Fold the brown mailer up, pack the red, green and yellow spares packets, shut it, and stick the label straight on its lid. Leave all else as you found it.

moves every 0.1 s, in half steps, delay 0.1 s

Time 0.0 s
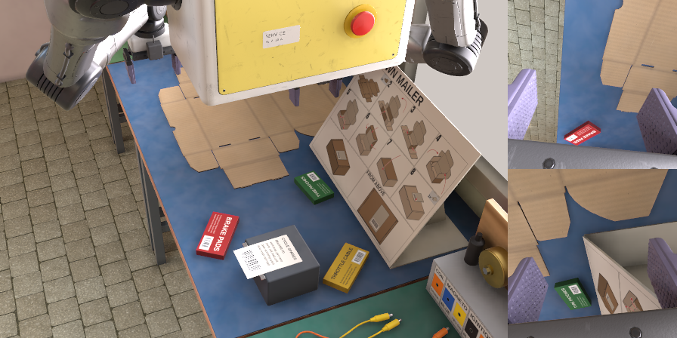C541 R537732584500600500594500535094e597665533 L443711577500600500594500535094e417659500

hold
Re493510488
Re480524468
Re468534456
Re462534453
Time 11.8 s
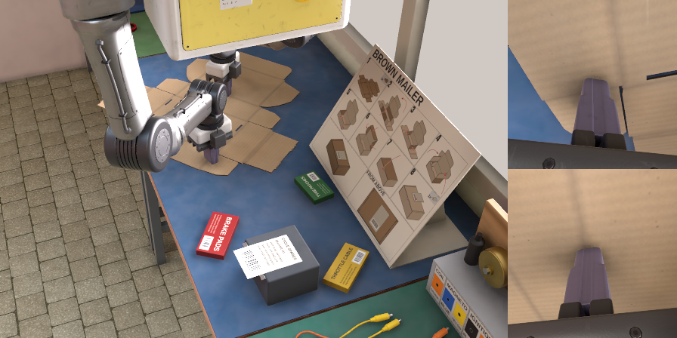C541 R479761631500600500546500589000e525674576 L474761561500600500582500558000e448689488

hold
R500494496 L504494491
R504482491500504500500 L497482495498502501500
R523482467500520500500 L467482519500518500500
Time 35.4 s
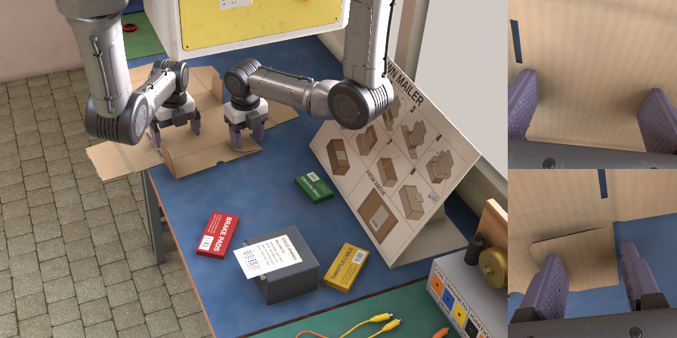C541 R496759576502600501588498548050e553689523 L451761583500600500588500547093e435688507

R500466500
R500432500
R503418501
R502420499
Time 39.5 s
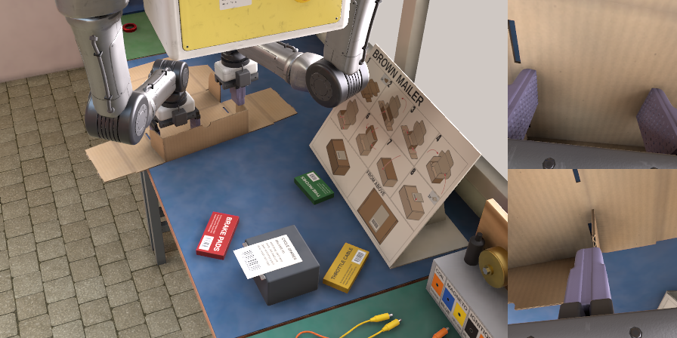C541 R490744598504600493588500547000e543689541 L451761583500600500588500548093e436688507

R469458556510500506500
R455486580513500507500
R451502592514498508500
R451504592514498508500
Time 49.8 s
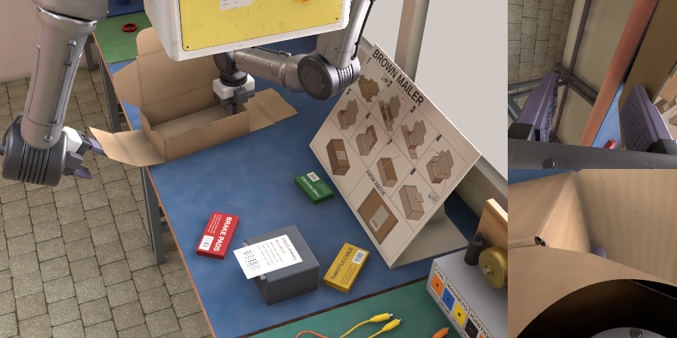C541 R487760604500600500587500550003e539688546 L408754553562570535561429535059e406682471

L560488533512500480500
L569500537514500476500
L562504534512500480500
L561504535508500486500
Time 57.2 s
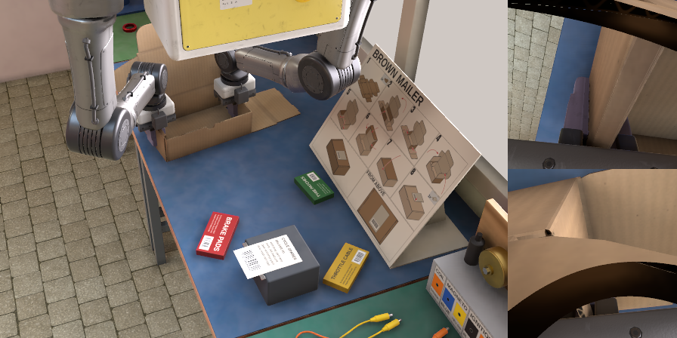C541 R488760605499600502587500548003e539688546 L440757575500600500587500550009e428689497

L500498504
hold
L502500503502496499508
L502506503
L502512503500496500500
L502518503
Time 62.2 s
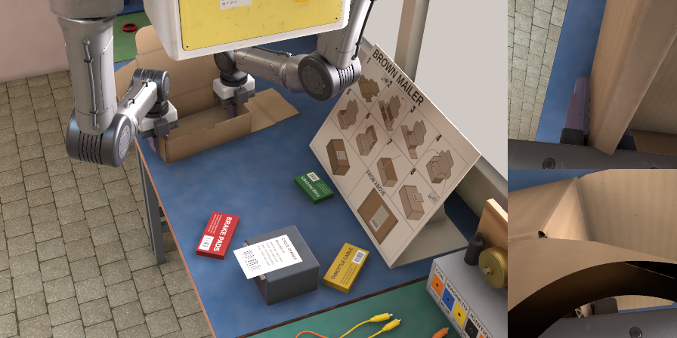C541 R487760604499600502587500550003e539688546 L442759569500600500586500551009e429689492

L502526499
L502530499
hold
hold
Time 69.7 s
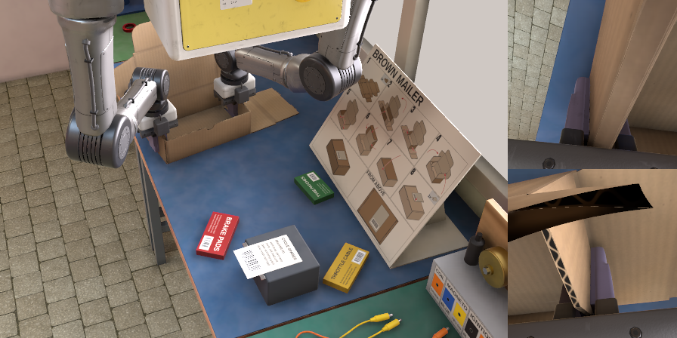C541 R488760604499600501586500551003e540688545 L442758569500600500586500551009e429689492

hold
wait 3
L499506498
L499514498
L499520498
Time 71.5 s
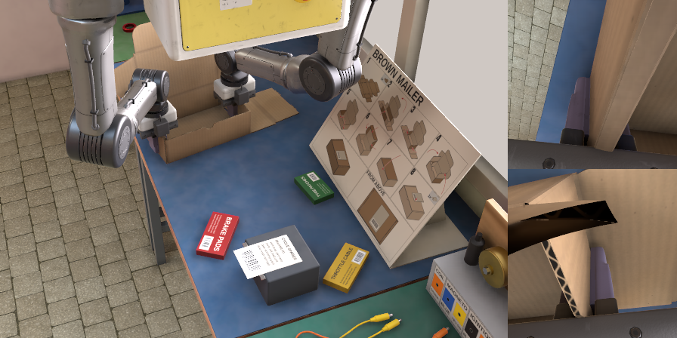C541 R488760604499600501586500551003e540688545 L441759569500600500586500551009e429689492

hold
R502504495496500497540
R502502495496500497540
R503496496497500499540
R501486497497500499540
R500460500499500498540
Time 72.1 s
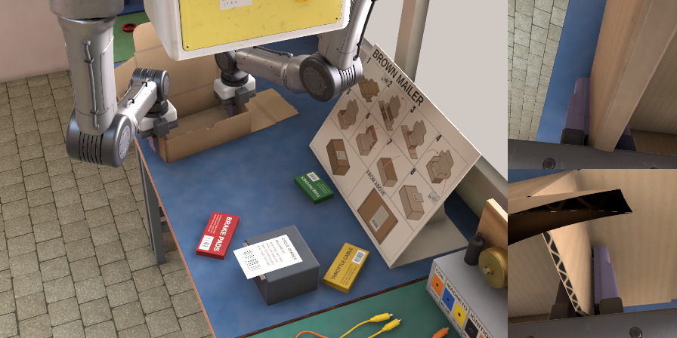C541 R488759603499600500586500551017e540688545 L442758569500600500586500551009e429689492

R498432501499500498540
R500420500500500500534
R505422504498498501500 L503502496500498500500
R526444522496494505500e529500518 L512500480500486500500
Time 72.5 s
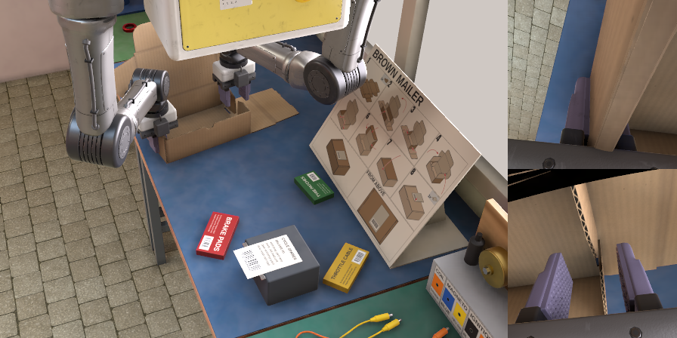C541 R488745603499600500586500551048e542688543 L442758569500600500586500551009e429689492

R548468544491490509500 L523500464500474500500
R566488557489488513500 L530502456500468500500
R566498561490486515500 L527502458502470499500
R566500561490486515500 L515500473506482494500e510496465
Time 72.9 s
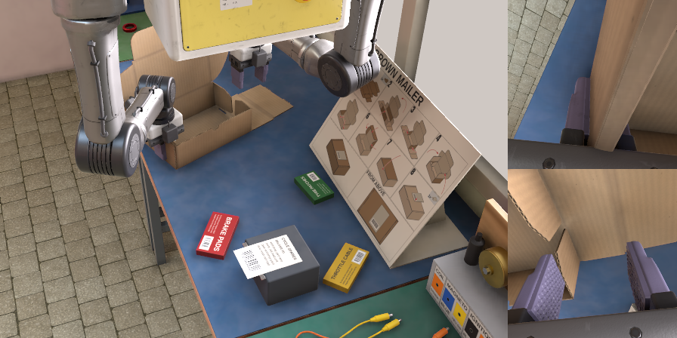C541 R499738613492599493581510557060e550688549 L446758562500600500574500567009e435689485

R566500561490486515500 L504500491510494490500
R566502561490486515500 L497500499513500486500
R565506560487486514500 L499500498513500486500
R560524554487488514500 L499500498513500486500
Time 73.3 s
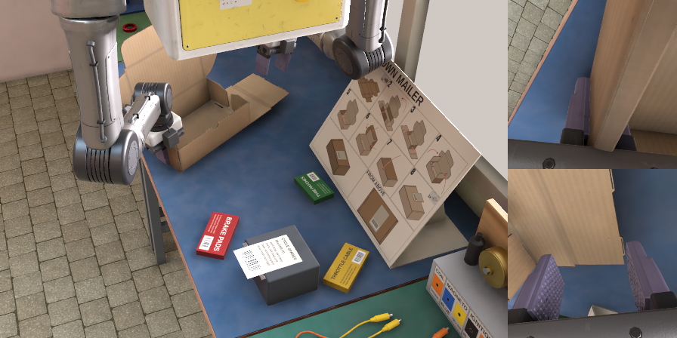C541 R513739626482597484573524564060e558684560 L448758559508599508570489570009e435689479

R551546547486492517500 L497500499512500489500
R537564534486496517500 L497500499508500493500
R524570523487500514500
R496546497487500514500
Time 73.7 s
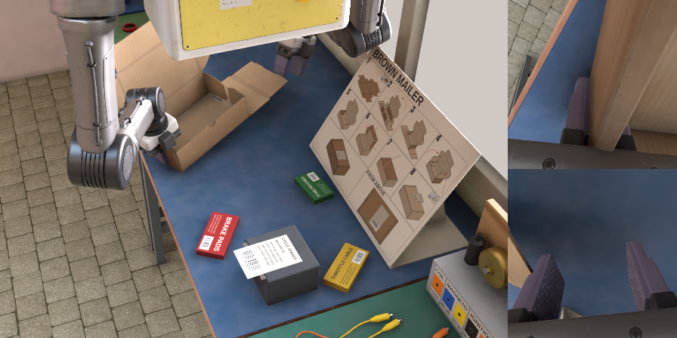C541 R523750635472592472565540565060e559679573 L447758559515598514569479569009e433688475

R469512469485500515500
R463502459482500517500 L499500498497500502500
R470504466478500519500 L500500500492500507500
R472498474476500523500 L502500503491500509500
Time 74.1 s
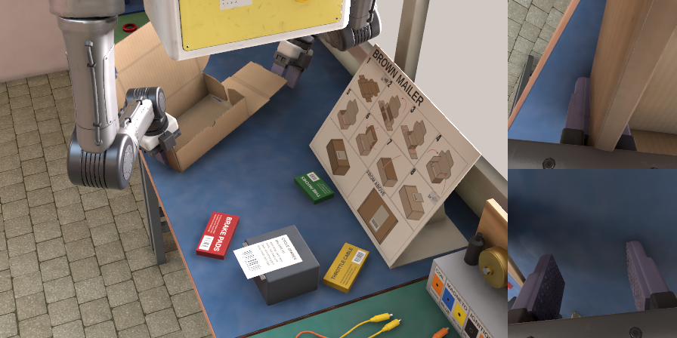C541 R518754630461583461559555559060e554677577 L447758559513598512570482570009e433688475

R468494472477500524500 L502500503491500509500
R461494460477500524500 L503500501491500509500
R454494455478500522500 L501500502490500510500
R450496452480500518500 L501500502490500510500
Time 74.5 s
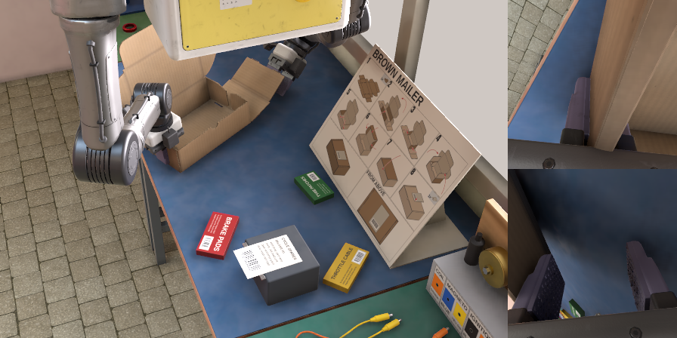C541 R510752622447567448547574547060e549675581 L448759559506600506570491570009e435689478

R450500452484500516500 L501500502490500510500
R451504449488500511500
R452502451493500508500 L504498503498500501500
R463492463500500500500 L502498499500500500500
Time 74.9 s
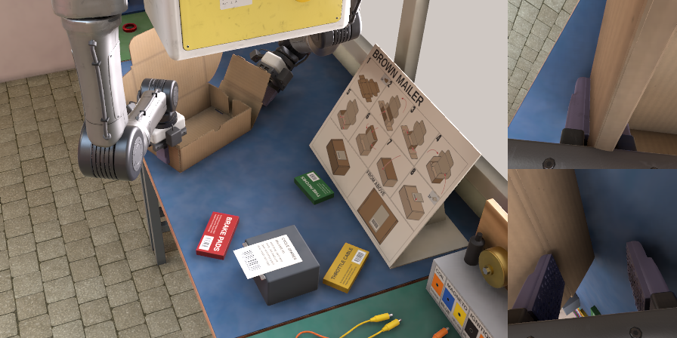C541 R500752612440554441539584538060e543677577 L448759560500600500571500571009e437689482

R478480478507500492500
R485474485513500486500
R485474485520500482500
R481478483522500478500 L497502499
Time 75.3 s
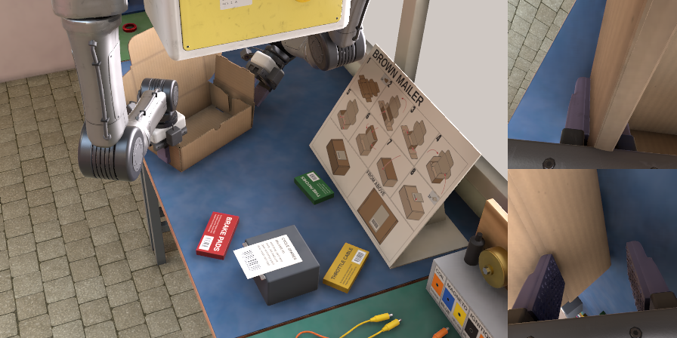C541 R495748607445562445544578544060e545683565 L448758560501600501571499571009e437689482

R479482479521500479500
R477484479519500480500
R472488474519500480500
R466492468519500480500
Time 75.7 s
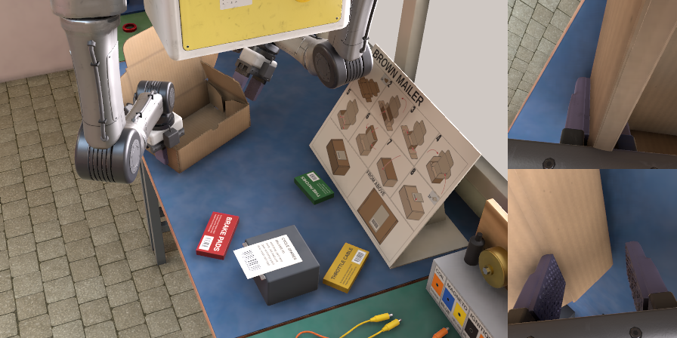C541 R492744604456579457557561555058e547686554 L447759559503600503571496571009e436689480

R464496465521500479500
R468504467522500478500
R474506473522500478500
R483510482522500478500
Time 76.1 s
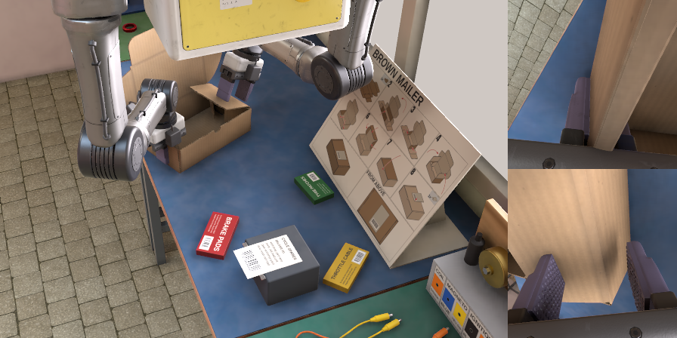C541 R485743598470591471565542564060e546688546 L447759559500600500571500571009e436689482

R494514494522500478500
R500514500520500478500
R501514502520500478500
R501522502524500477500
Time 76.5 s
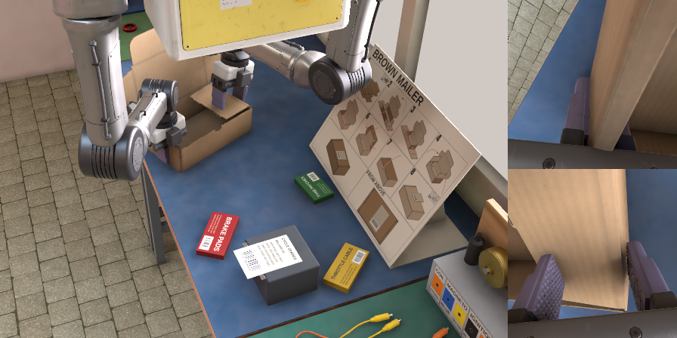C541 R484745596486598486570520569060e545689543 L448759559500600500571500571009e437689482

R503532501523500476500
R502526499515500482500
hold
R500502500502500499500
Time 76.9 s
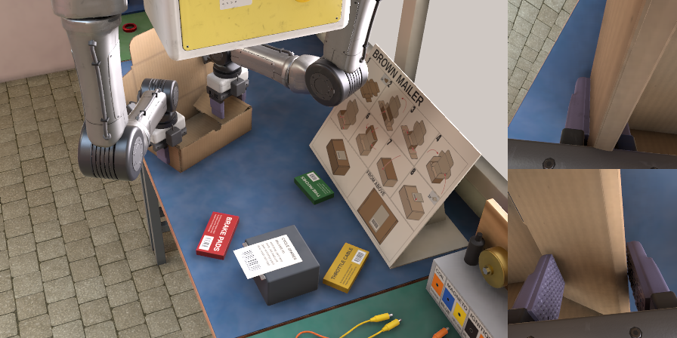C541 R484750597500600499571501570060e543689542 L448759560500600500571500571009e437689482

R500502500
R500502500500500500460
R506514506500500500460
R513528511500500500460
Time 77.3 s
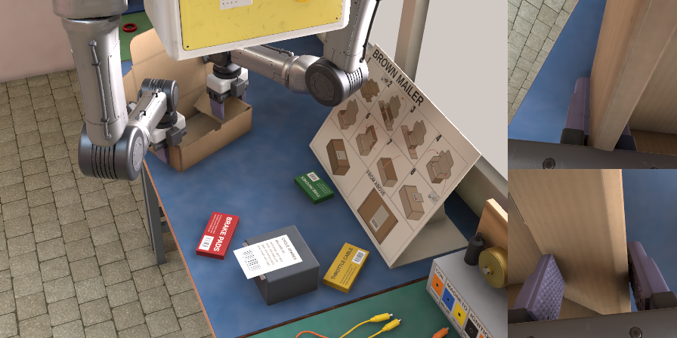C541 R484751597499600500571501570060e543689542 L448759560500600500571500571009e437689482

R517536514
R517536514502500499460
R514524513502500499460
R509510509499500498466
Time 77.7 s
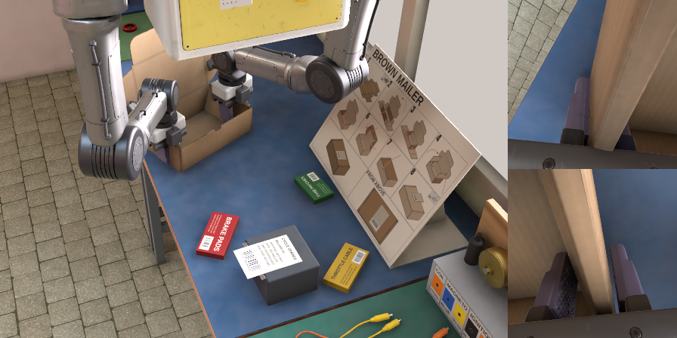C541 R487757599499600500571500570030e543688544 L448759560500600500571500571009e437689482

R509502509
R508502507
R503502501
R499500498
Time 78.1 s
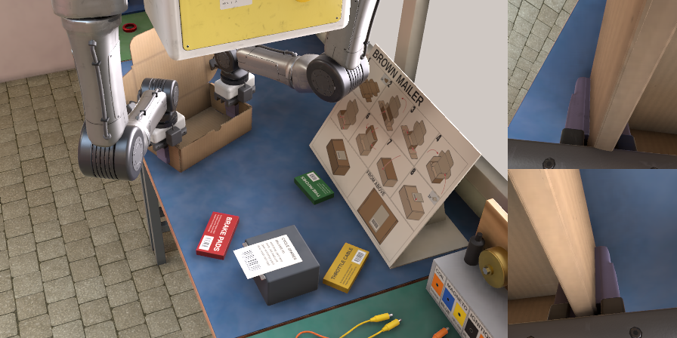C541 R488757601500600500571501570009e544688545 L448758560500600500571500571009e437689482

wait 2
R500504500500502500508
R500510500
R500514500
R500520500
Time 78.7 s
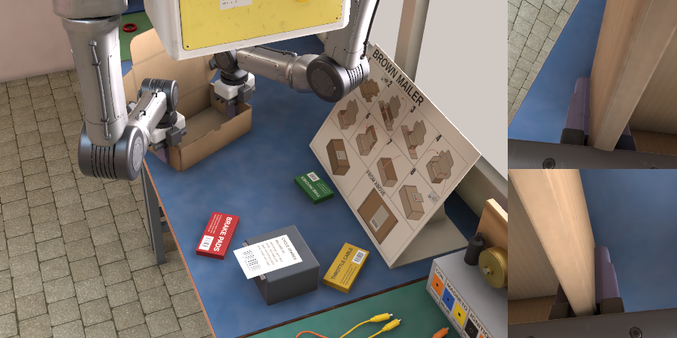C541 R488757600500600500571500570009e544688545 L448758560500600500571500571009e437689482

R502522499500502500508
R501522497
R501520497
hold
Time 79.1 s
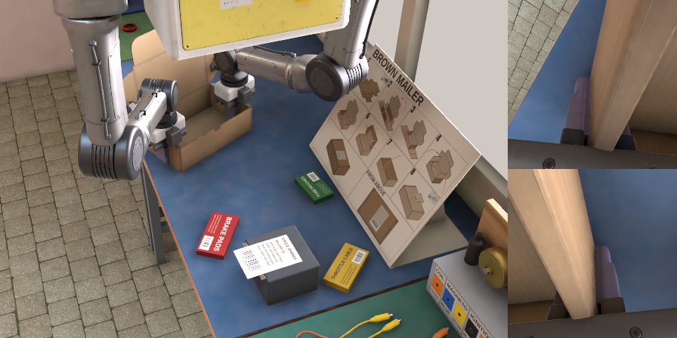C541 R488759601499600500571500570010e543688545 L448759560500600500571500571009e437689482

hold
hold
R501506497499502498540
R501488497499502498540
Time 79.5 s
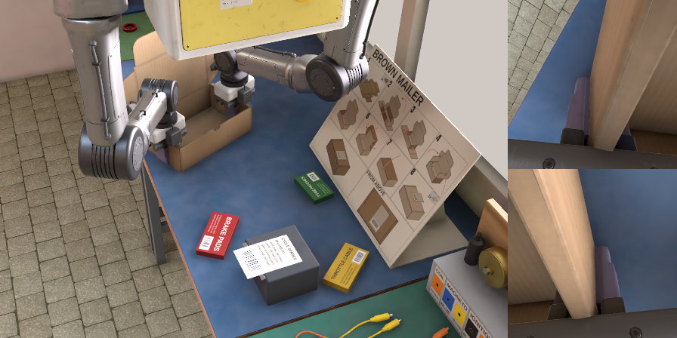C541 R488759601500600500571500570010e543688545 L448759560500600500571500571009e437689482

R501448497500502500540
R501408502500500500540
R498392513500496504540
R501396531499488510540
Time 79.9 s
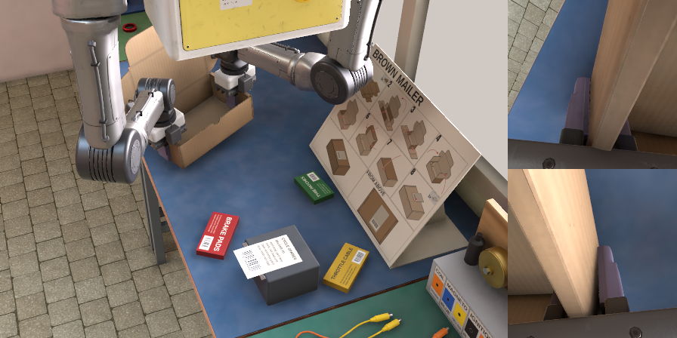C541 R489745601502600502571497571016e546689544 L449756561507599508571489570011e436689479

R513418564499478514540
R524446588501468518540 L494516494
R525464598504464519540
R521472594504466519540
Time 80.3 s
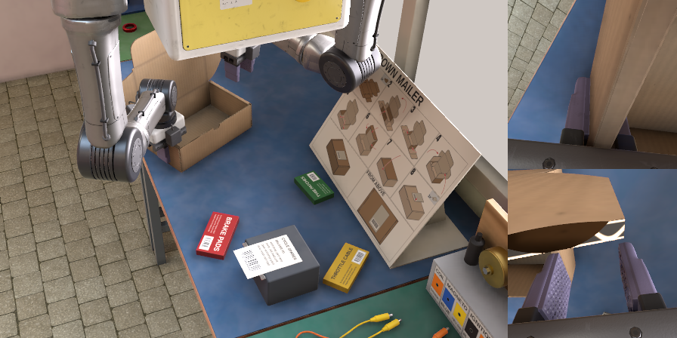C541 R491732615492600504557501582052e551687552 L448758560502600502570498571009e436689481

R517472596505468518538
R508474596506470515500e503476567
R478482592506478510500e470472569
R451490580503488505500e446470567
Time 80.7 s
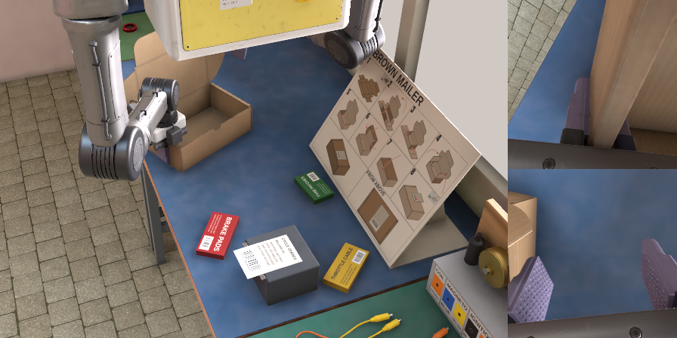C541 R493726638479598504535503594092e552680571 L448758560500600500571500571009e437689482

R450496537e453482535
R470500492501500502500
R495504466504500503500
R514504464505500504500
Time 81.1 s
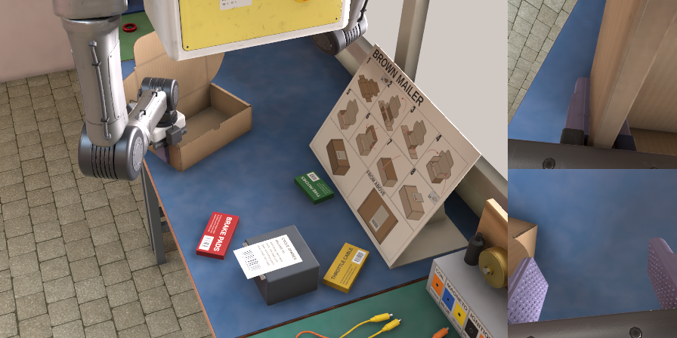C541 R485726642477597505533503594094e546678575 L448758560500600500571500571009e437689482

R522504465505500504500
R521506463505502504500
R517508461504502503500
R513510458501500502500
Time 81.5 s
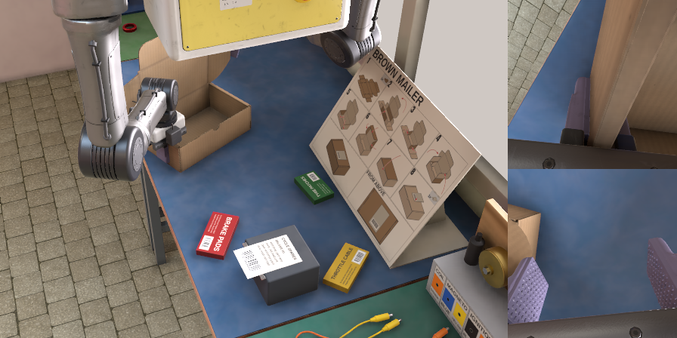C541 R490726635474596509534501594094e552682568 L448758560500600500570500571009e437689482

R506510458501500502500
R502510455
R498508455
R495508459500502500500
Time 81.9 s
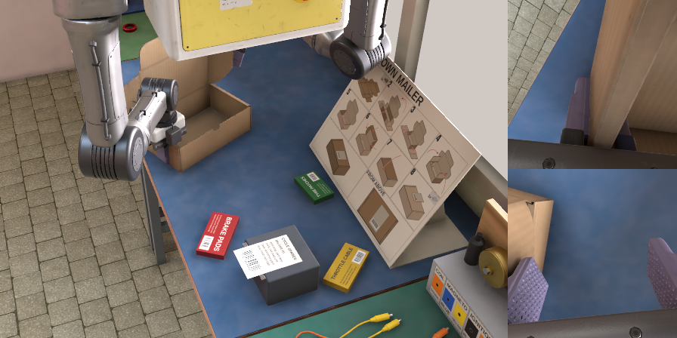C541 R491728626473596509533500594094e557684561 L448758560500600500571500571009e437689482

R498512464497514504500
R499516469494526506500
R497520470492530507500
R491520471494530506500
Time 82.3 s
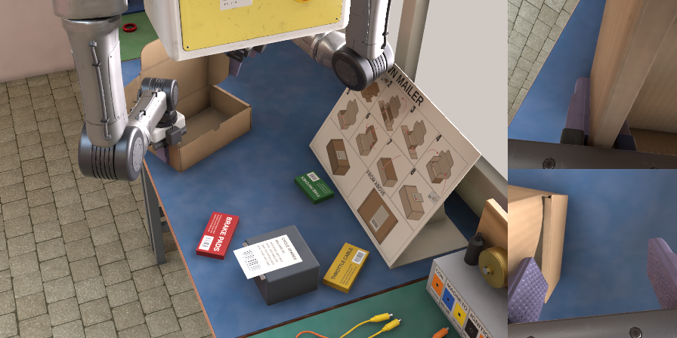C541 R491730619471595510545504589094e557686553 L448758560500600500571500571009e437689482

R476516474495520503500
R459512480
R449508487
R447506495
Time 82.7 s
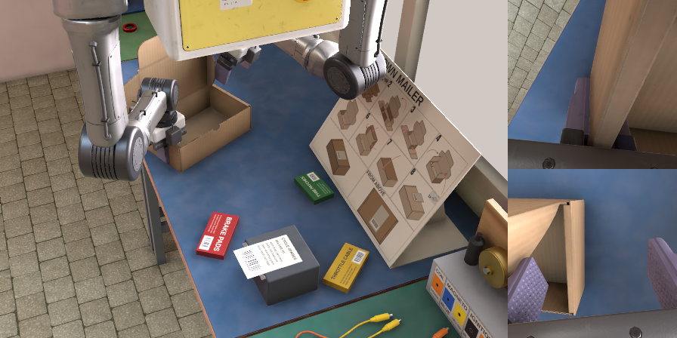C541 R485733614470595510555508583094e553688547 L448758560500600500570500571009e437689482

R450504505
R453504515
R455508523
R461508529
